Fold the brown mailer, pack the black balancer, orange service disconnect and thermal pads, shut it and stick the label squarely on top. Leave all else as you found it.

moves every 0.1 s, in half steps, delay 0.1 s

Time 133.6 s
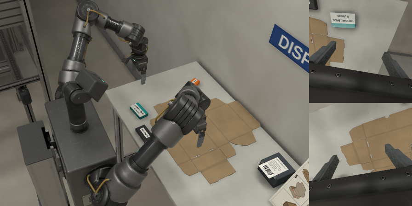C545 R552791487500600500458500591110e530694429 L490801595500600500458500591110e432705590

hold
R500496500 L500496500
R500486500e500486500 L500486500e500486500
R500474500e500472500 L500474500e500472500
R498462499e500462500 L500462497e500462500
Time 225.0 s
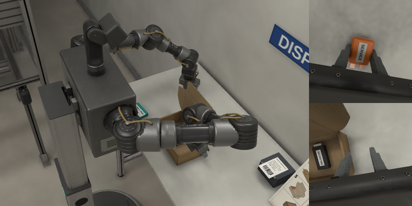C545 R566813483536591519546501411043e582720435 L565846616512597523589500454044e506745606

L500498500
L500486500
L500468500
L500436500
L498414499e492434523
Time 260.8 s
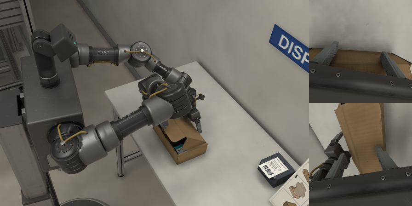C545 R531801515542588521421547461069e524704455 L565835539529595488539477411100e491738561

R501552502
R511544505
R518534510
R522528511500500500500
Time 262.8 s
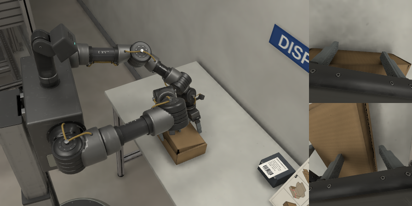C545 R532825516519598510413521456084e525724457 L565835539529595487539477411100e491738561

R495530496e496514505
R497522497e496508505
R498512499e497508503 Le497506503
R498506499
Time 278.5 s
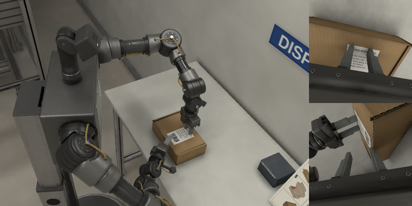C545 R530819502541517589481598490049e517782385 L554828526501600501545500410031e525727569

R581458451493498514500e539402452 L463488480
R586464467493498512500e538408472 L434494468
R553478485496500508500 L449508477
R518492495 L480516493
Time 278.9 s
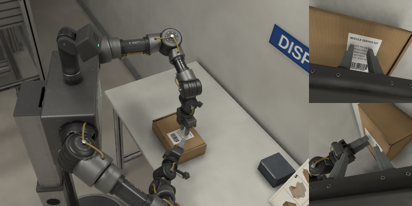C545 R543812491539525589472595486060e524763373 L549826522501600501544500410031e525726569

L496514498
L500504500
L500494500
L494486496
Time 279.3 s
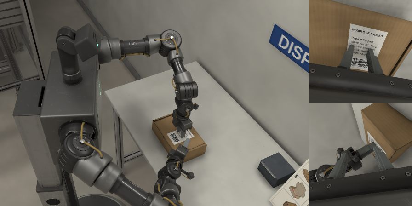C545 R547810490538527588469594484060e525761373 L545828521502600501545500410031e525728569

Re500500500 L463488480e502488494
L434496466e505498484
L449508475e503506488
L481516491e502514492
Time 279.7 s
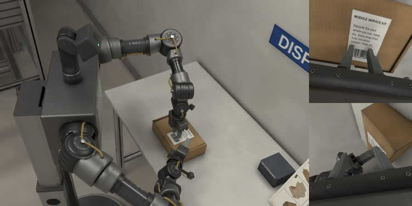C545 R547810490538527588469594484060e525761373 L537826517502600501545500410031e526726568

L498514500
hold
hold
hold
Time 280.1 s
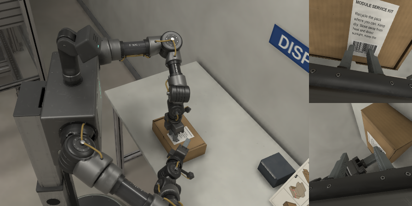C545 R547810490538527588469594484060e525761373 L535828516501600501544500410031e526728567

hold
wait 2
R500502500
hold
hold
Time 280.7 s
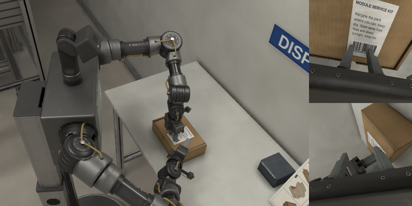C545 R547810490538527588469594484060e525761373 L535828516501600501545500410031e526728567

hold
R502498502 L500490500
L498474502500500500516
L483444509
L467422520500500500533
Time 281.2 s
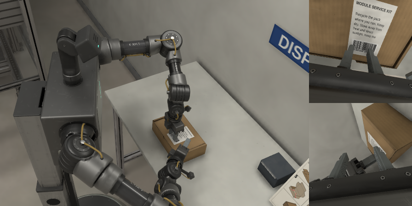C545 R547810490538527588469594484060e525761373 L535826516501600501545500410031e526726567

L461416540
L464424560500500500532
R500500502 L465438574e459444576
L463448582500500502516
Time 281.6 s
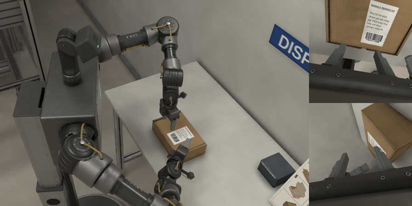C545 R547810490538527588469594485060e525761373 L529811522502600501545500410067e522714578

L461460586
L461470582
L473484550
L489494519
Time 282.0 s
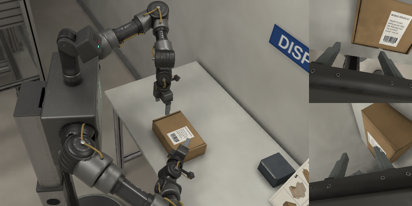C545 R547810490538527588469594484060e525761373 L520800541502600500545499410090e510706596

R500500498502500500500
hold
hold
hold
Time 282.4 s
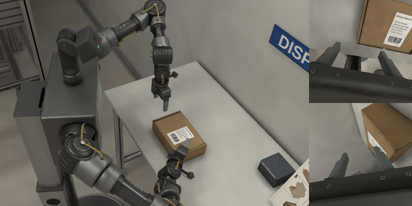C545 R547810490538527588469594485060e525762373 L519799544501600501545500410090e508706598

hold
L500500502
R498500500
L500500500
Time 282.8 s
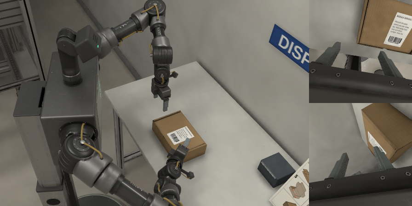C545 R547810490538527588469594485060e525762373 L518799544501600501545500410090e508706598

hold
R500498502
hold
hold
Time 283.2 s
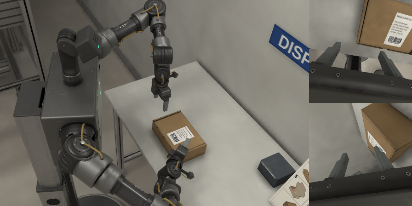C545 R547810490538527588469594485060e525762373 L518799544501600501545500410090e508706598

hold
hold
hold
hold
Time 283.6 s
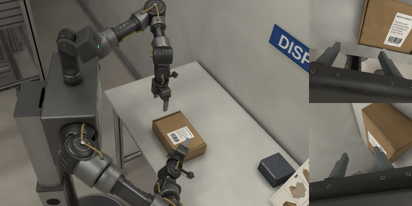C545 R547810490538527588469594485060e525762373 L518799544501600501545500410090e508706598

hold
hold
hold
hold
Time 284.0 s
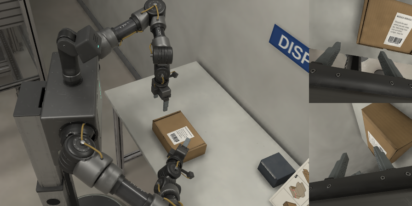C545 R547810490538527588469594485060e525762373 L518799544501600501545500410090e508706598

hold
hold
hold
hold
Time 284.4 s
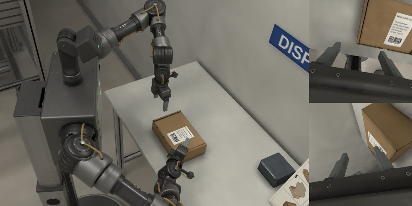C545 R547810490538527588469594485060e525762373 L518799544501600501545500410090e508706598

done
